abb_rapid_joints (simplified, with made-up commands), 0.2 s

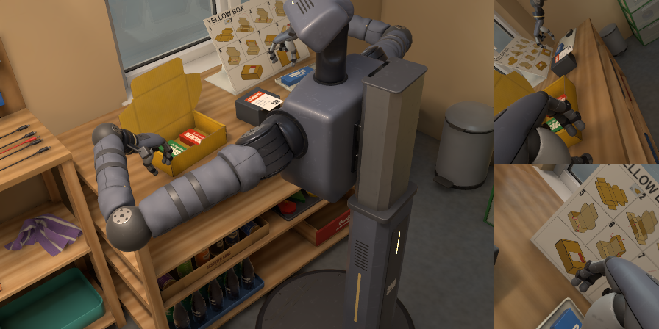R joints 48 73 -42 89 77 -60 3, 568 -472 121, 0 0 -100, 99 14 0, 61, tips 15 8 124, 24 84 125, 7 84 125, -10 40 66, -21 39 59. L joints 55 71 -54 109 118 -68 -57, 443 242 142, 2 -16 -99, -9 98 -17, 30, tips 14 -24 125, 24 -69 125, 7 -69 126, -10 -40 66, -21 -40 60. Torso joints 601. Base. Camera -571 940 1064, 55 -57 -62, -75 -66 -6
T_ROB_R: MoveAbsJ [48.0,73.3,-42.3,88.8,77.4,-59.9,2.6], v10, fine, tool0;
T_ROB_R: g_MoveTo 60.9;
T_ROB_R: Set_thumb [14.8,8.4,124.4];
T_ROB_R: Set_index [23.6,84.3,125.2];
T_ROB_R: Set_middle [6.8,84.2,125.4];
T_ROB_R: Set_ring [-10.1,40.0,65.9];
T_ROB_R: Set_little [-21.2,39.3,59.4];
T_ROB_L: MoveAbsJ [55.4,71.3,-53.8,108.8,118.4,-67.5,-56.8], v10, fine, tool0;
T_ROB_L: g_MoveTo 30.1;
T_ROB_L: Set_thumb [14.5,-24.0,124.7];
T_ROB_L: Set_index [23.8,-68.9,124.9];
T_ROB_L: Set_middle [6.5,-69.4,125.6];
T_ROB_L: Set_ring [-9.9,-40.0,66.1];
T_ROB_L: Set_little [-21.1,-39.5,59.6];
Set_torso [601.0];
Set_base [0.0,0.0,0.0];

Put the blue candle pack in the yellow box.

T_ROB_R: MoveAbsJ [47.4,74.5,-41.9,86.0,73.8,-58.9,8.7], v200, fine, tool0;
T_ROB_R: g_MoveTo 61.3;
T_ROB_R: Set_thumb [14.9,7.8,124.3];
T_ROB_R: Set_index [23.6,84.0,125.2];
T_ROB_R: Set_middle [6.8,84.4,125.4];
T_ROB_R: Set_ring [-10.1,40.1,65.8];
T_ROB_R: Set_little [-20.9,39.2,59.5];
T_ROB_L: g_MoveTo 30.0;
T_ROB_L: Set_thumb [14.6,-24.1,124.8];
T_ROB_L: Set_index [23.8,-69.0,124.9];
T_ROB_L: Set_middle [6.6,-69.3,125.6];
T_ROB_L: Set_little [-21.6,-39.5,58.8];
